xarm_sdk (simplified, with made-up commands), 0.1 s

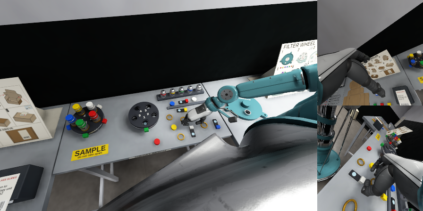R 263 -326 40, 1 1 -100, 40 91 1, 19, tips 17 23 106, 17 70 108, 6 44 74. L 445 351 529, 0 0 -100, -100 0 0, 96, tips 15 12 123, 21 -106 124, 4 -106 125. Base. Head -31 54. Camera 104 -38 588, 51 -31 -81, -52 -85 0
right.set_servo_cartesian([262.8, -325.7, 40.3, 179.4, 0.2, 156.2])
right.set_gripper_position(167)
right.move_thumb(16.6, 23.3, 106.2)
right.move_index(17.0, 70.5, 107.8)
right.move_middle(6.3, 43.8, 74.1)
left.set_servo_cartesian([445.4, 350.7, 528.9, 179.9, -0.1, -90.0])
left.set_gripper_position(850)
left.move_thumb(15.1, 12.0, 123.1)
left.move_index(21.2, -105.6, 124.2)
left.move_middle(4.1, -106.2, 125.3)
base.move(0.0, 0.0, 0.0)
head.move(-31.3, 53.8)

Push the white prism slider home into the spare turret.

right.set_servo_cartesian([261.6, -329.7, 35.3, 179.7, 0.2, 156.3])
right.set_gripper_position(166)
right.move_thumb(16.7, 23.2, 106.9)
right.move_index(16.7, 71.2, 107.7)
right.move_middle(6.4, 43.8, 74.3)
left.set_servo_cartesian([445.8, 350.9, 528.5, 179.9, -0.1, -90.0])
base.move(-0.1, -0.1, 0.0)
head.move(-31.1, 53.8)
